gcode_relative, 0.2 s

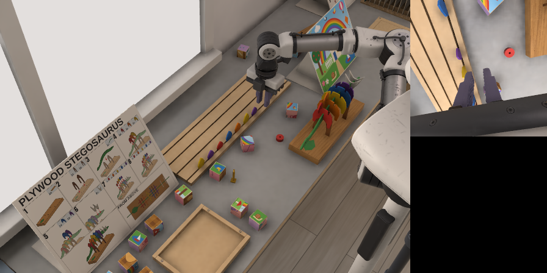R 693 -5 124, -1 -1 -100, -96 -26 1, 18. Base. Camera -103 800 1232, 53 -38 -75, -59 -81 -1

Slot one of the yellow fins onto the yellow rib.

G91 G1 X21.6 Y22.2 Z-23.6
